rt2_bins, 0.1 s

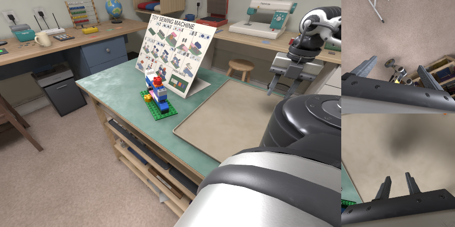R 118 -612 118, 0 0 -100, -99 -15 0, 39. L 300 471 123, 0 0 -100, 72 -69 0, 110. Base. Head -47 42. Camera 97 -61 404, 51 -54 -67, -73 -68 0

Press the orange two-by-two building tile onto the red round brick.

0 115 113 124 128 128 116 164 128 128 128 128 128 128 0 128 128 128 128 128
